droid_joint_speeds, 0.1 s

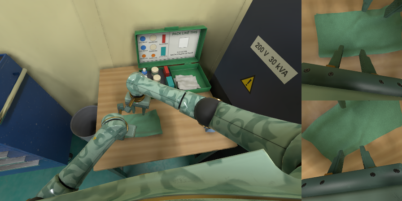R joints 46 2 -61 60 75 -103 -77, 456 -22 67, -7 4 -100, 39 92 1, 41. L joints 12 11 -47 101 36 -100 55, 371 48 62, 31 -10 -94, -39 -92 -3, 41. Torso joints 442. Base. Head -11 56. Camera 105 -14 687, 55 -11 -83, -20 -98 0

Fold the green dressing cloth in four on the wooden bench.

[0.06, -0.24, -0.14, -0.38, -0.11, 0.14, -0.59, 0.63, -0.13, -0.32, 0.04, -0.25, -0.44, 0.06, 0.55, 0.63, 0.000, 0.000, 0.000, 0.00, 0.00, 0.00]
